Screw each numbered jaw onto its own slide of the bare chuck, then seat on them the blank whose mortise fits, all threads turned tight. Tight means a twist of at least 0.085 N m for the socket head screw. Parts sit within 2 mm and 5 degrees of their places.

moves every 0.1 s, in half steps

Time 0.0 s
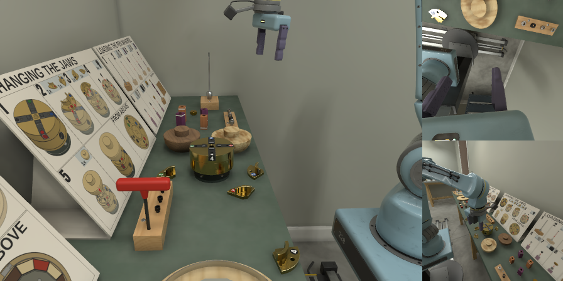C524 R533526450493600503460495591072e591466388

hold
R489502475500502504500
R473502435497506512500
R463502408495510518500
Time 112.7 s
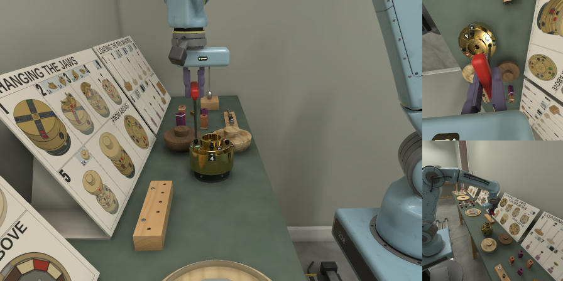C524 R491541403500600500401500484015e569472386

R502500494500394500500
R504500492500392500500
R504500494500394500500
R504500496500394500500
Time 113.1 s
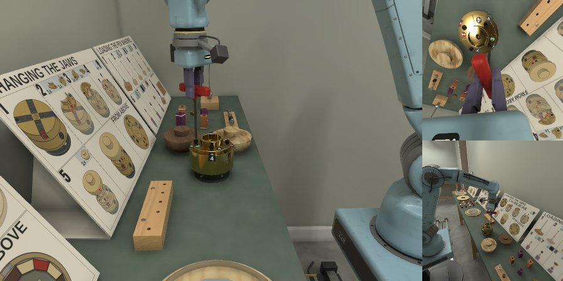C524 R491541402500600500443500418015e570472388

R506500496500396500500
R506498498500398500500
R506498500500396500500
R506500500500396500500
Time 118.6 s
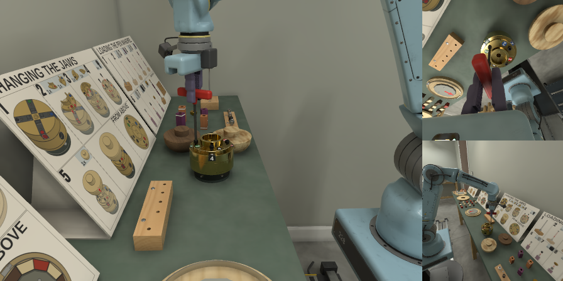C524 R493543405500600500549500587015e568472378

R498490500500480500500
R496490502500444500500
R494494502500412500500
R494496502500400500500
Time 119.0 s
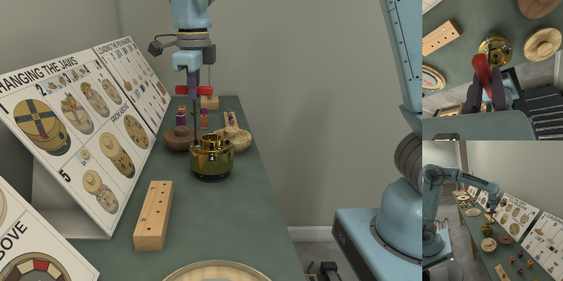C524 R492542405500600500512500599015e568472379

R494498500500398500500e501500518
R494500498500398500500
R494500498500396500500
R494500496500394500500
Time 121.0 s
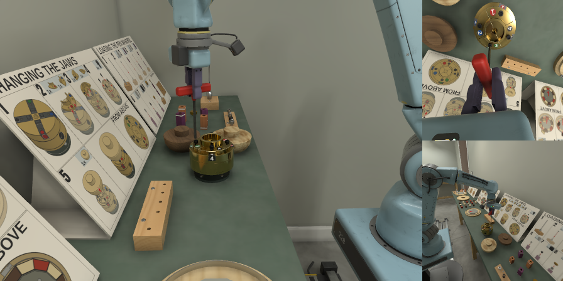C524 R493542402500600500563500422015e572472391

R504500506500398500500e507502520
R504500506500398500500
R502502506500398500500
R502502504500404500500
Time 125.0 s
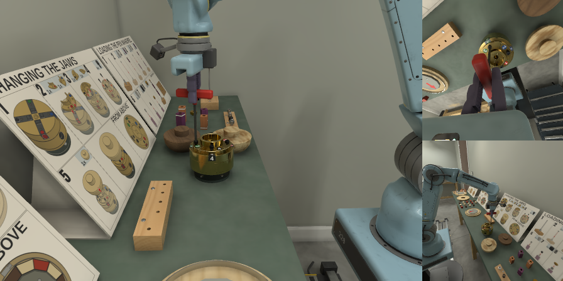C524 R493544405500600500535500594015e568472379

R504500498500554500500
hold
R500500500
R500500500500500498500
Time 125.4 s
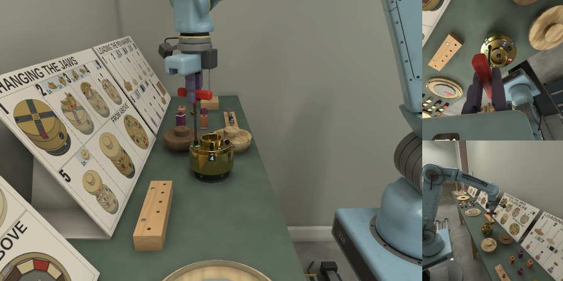C524 R493544405500600500548500588015e568472378

hold
hold
R500494500500494500500
R500490500500482500500
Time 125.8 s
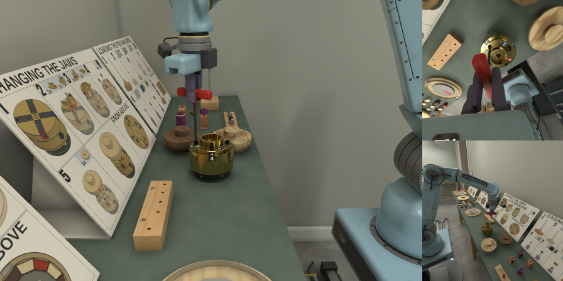C524 R493544405500600500547500588015e568472378

R498488502500450500500
R494494502500416500500
R492498500500402500500
R494500500500398500500
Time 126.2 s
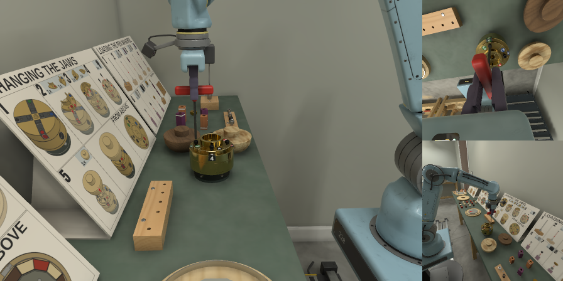C524 R492542405500600500486500599015e568472379

R494500500500396500500
R494500498500396500500
R494500496500394500500
R496498494500392500500e501502518
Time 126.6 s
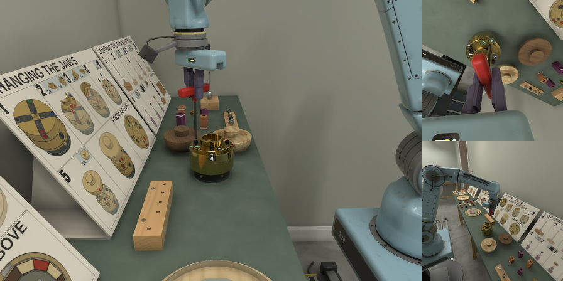C524 R491542404500600500419500559015e568472382

R496498494500392500500
R498500494500394500500
R498500492500394500500
R500500494500394500500
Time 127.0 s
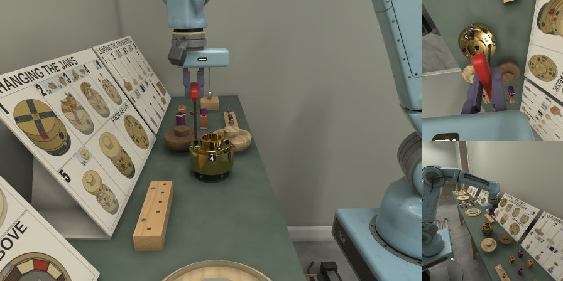C524 R491542403500600499401500483015e568473385

R502500494502392500500
R504500494502394500500
R504498494500392500500
R506498496500394500500
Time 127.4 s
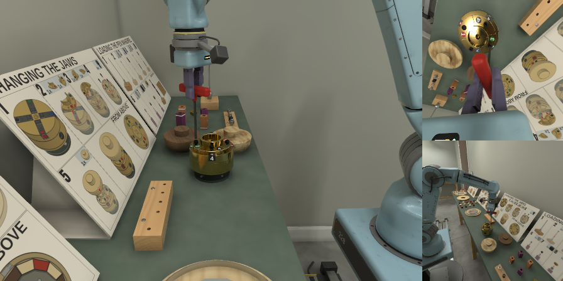C524 R491542402500600500444500417015e569472387

R506500498500396500500
R506500498500398500500
R506500498500398500500e509500516
R506500500500396500500
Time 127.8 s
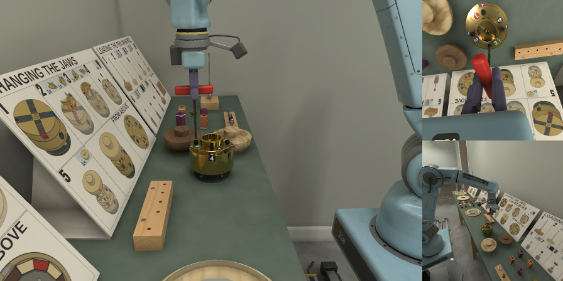C524 R493542401500600500517500401015e571472389

R506500502500398500500
R506500502500398500500
R506498504500396502500
R504500506500398502500
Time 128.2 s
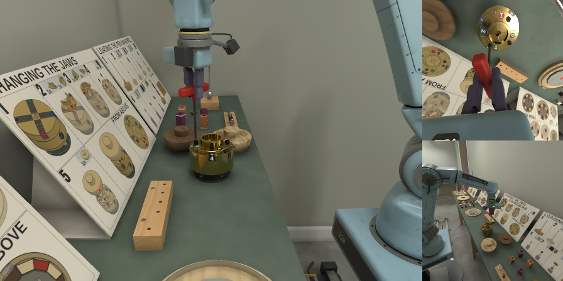C524 R494542402500600500581500441015e573472392

R504500506500398500500
R502502506500398500500
R502502506500402500500
R500502504500436500500
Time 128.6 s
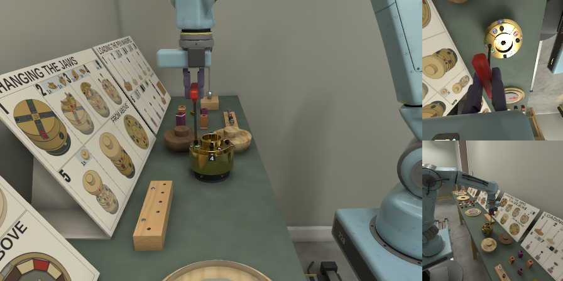C524 R494542403500600500600500509015e574472395

R500500502500476500500
hold
R500500500500500500500
hold
R500506498
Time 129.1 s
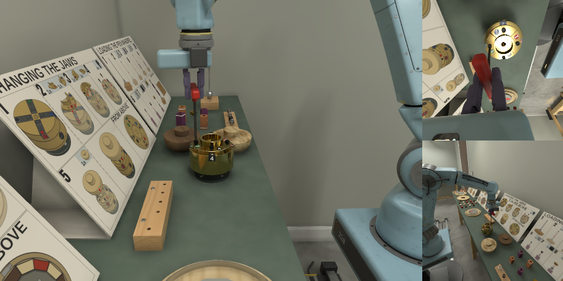C524 R494542403500600500599500514015e574473396

R500514498
R500512500500510500500
R500504498500524500500
R500502496500554500500
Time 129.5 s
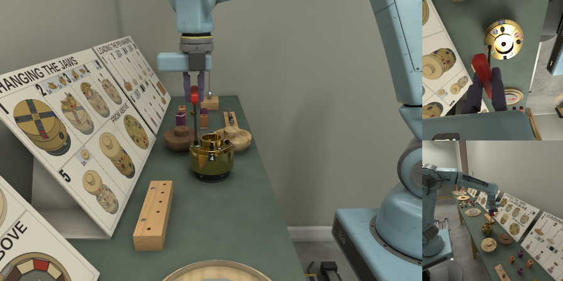C524 R494544403500600500600500500015e573473395

R498502494500584500500
R498502494500600500500e496498492
R496502494500602500500
R496502496500600500500
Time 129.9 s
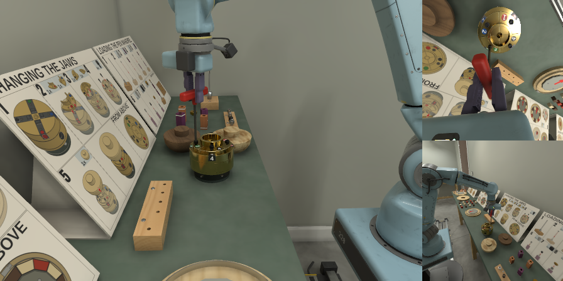C524 R494544402500600500575500433015e573472393

R494502496500600500500
R494502496500602500500
R494502498500602500500
R492502500500602500500
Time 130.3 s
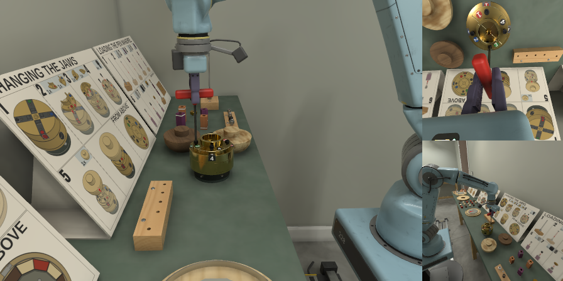C524 R493544401500600500508500400015e571472390

R492502500498604500500
R492502502498606500500
R494502502500608500500
R494502504500608500500
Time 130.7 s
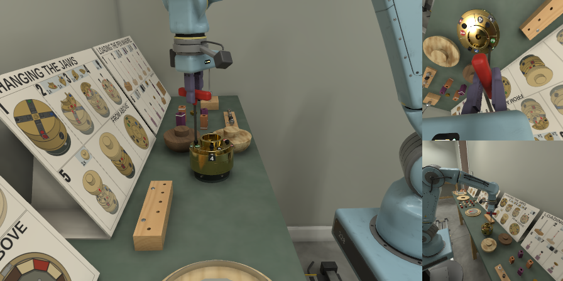C524 R491544402500600501435500424015e569472387

R496502506498606500500
R496502506498608500500
R498502506500606500500
R498502506500606500500
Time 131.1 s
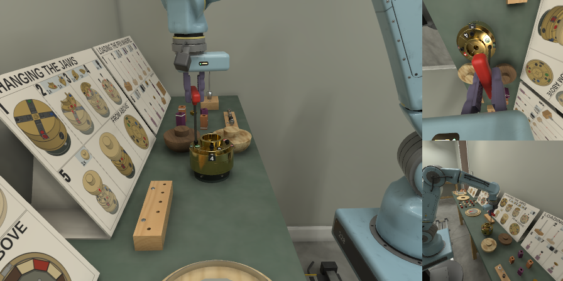C524 R491544403500600500400500494015e568473384

R500502508498608500500
R502502506498608500500e498502496
R504502506500608500500
R504502504500606500500
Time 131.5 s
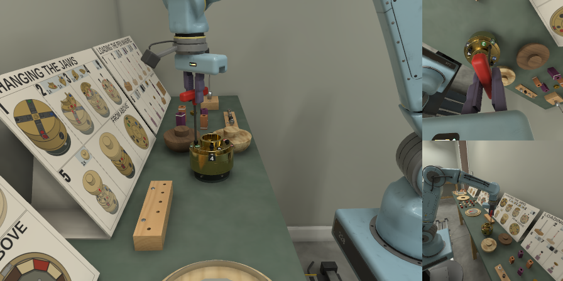C524 R491544404500600500427500568015e567473383

R504502504500606500500
R506502502500606500500
R506502502500600500500
R506502500500582500500
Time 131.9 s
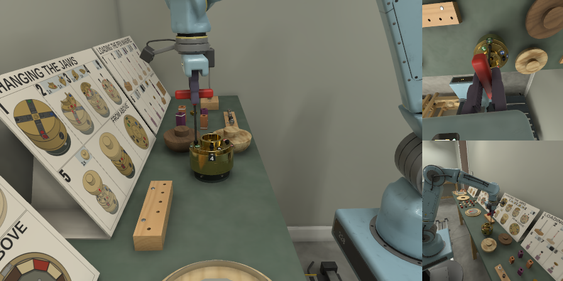C524 R492544405500600500492500600015e567473380

R504502500500570500500
R504502500500568500500
R504502498500556500500
R502502500500530500500
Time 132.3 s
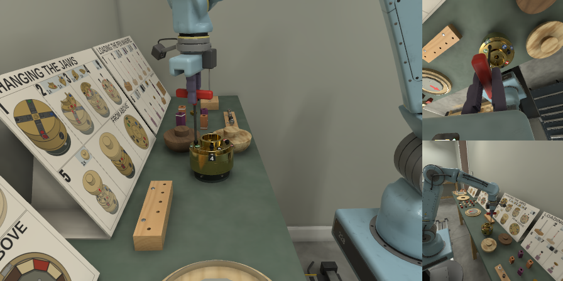C524 R493544405500600500533500594015e567472378

hold
hold
R500502500500486500500
R498502500500470500500
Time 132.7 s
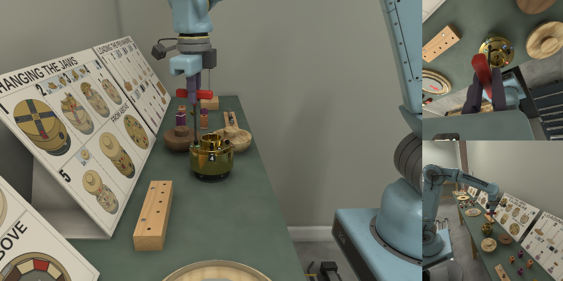C524 R493544405500600500528500596015e567472378

R498502500500476500500
R500502500500490500500
R500502500
hold
hold
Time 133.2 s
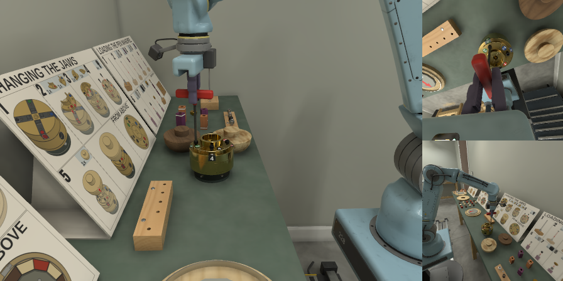C524 R493544405500600500521500598015e567472378

R500494500
R500484500500492500500
R500478500500456500500
R500478500500418500500
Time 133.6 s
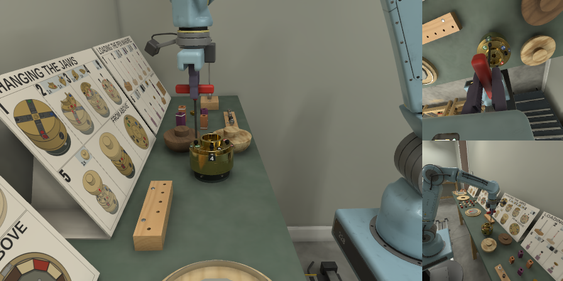C524 R493541405500600500498500600015e568472378

R500480500500402500500
R502482500500404500500
R500482502500402500500
R500480502500402500500
